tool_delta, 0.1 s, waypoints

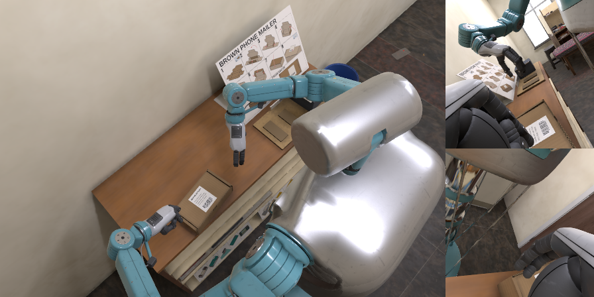R -5 1067 553, -1 100 0, -4 0 -100, 60, tips 15 9 124, 21 84 125, 4 85 125. L -206 1076 317, 34 92 18, -52 34 -78, 0, tips 21 -44 80, 18 -47 124, 7 -43 74. Base. Camera 1223, -5 88 47, 100 6 0

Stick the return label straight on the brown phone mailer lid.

R500500500500500498500t500500500i500500500m500499499 L497545468499500500500t500499501i500499501m500500500 B500500500
